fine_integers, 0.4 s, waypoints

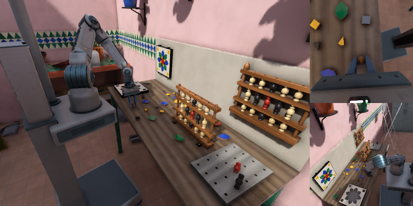R 366 24 32, -7 -34 -94, -98 19 0, 24. Base. Camera -128 -800 564, 56 68 -48, 77 -64 1
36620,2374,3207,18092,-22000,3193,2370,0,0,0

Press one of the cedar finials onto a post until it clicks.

38500,-9766,11822,22552,-18038,3960,0,6,0,2
